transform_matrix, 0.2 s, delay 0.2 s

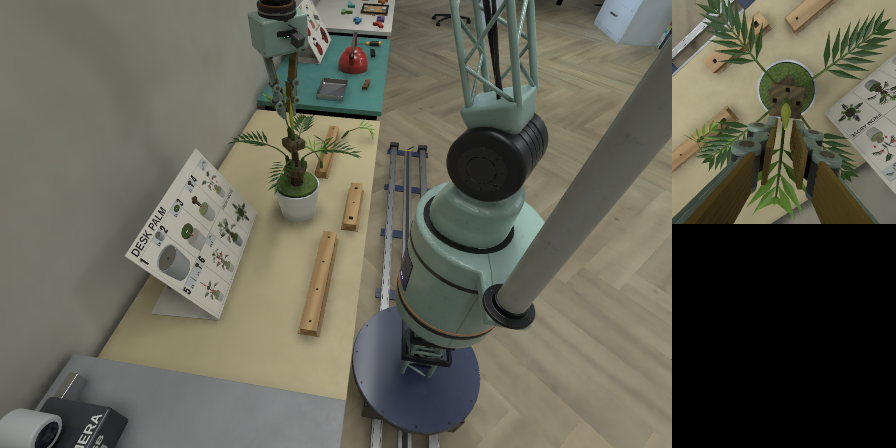R 521 -303 1108, 1 -3 -100, 72 69 -2, 18. Base. Camera 251 574 1583, 9 -68 -72, -99 -15 2
matrix: -0.692 0.722 0.007 0.521 0.721 0.692 -0.031 -0.303 -0.027 -0.017 -0.999 1.108; gripper: 0.018
base: 0.000 0.000 0.000

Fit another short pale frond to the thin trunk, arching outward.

matrix: -0.698 0.716 0.018 0.519 0.715 0.698 -0.030 -0.306 -0.034 -0.008 -0.999 1.125
